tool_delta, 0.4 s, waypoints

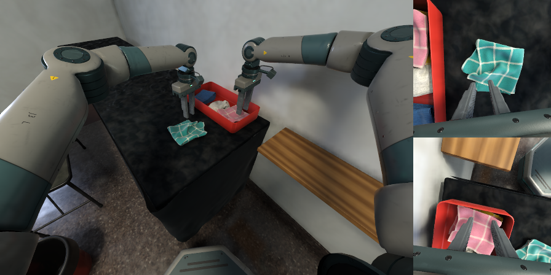R 173 425 599, 0 100 0, -71 0 -70, 44. L -87 444 593, -2 100 -3, -63 -4 -78, 31. Base. Head -6 46. Camera 522, 0 72 69, 100 0 0

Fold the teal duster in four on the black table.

R500500500 L504460508501499520500 B500500500
